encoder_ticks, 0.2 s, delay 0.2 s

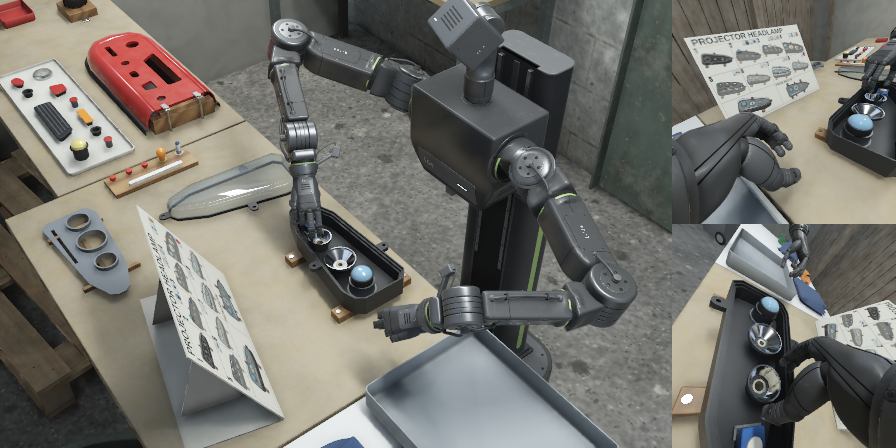R joints 118 53 -120 126 95 -38 12, 430 -95 89, -3 3 -100, 52 85 1, 54, tips 12 6 105, 20 72 106, 5 72 105, -8 34 55, -18 33 50. L joints 57 72 -48 102 114 -66 3, 483 260 120, -27 -47 -84, -87 50 0, 24, tips 13 -21 105, 20 -58 106, 5 -57 105, -8 -34 55, -18 -32 50. Torso joints 630. Base. Camera 1158 1053 1311, -42 -61 -67, -81 58 -3
3395,2652,683,3479,3127,1620,2186,54,12,6,105,20,72,106,5,72,105,-8,34,55,-18,33,50,2698,2863,1507,3203,3346,1296,2085,24,13,-21,105,20,-58,106,5,-57,105,-8,-34,55,-18,-32,50,630,0,0,2048

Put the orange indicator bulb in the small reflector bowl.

3400,2812,712,3376,3356,1507,2008,40,12,14,105,20,64,106,5,66,105,-9,34,56,-18,33,49,2697,2862,1507,3202,3345,1297,2083,24,13,-21,105,20,-58,106,5,-57,105,-8,-34,55,-17,-32,50,631,0,0,2048
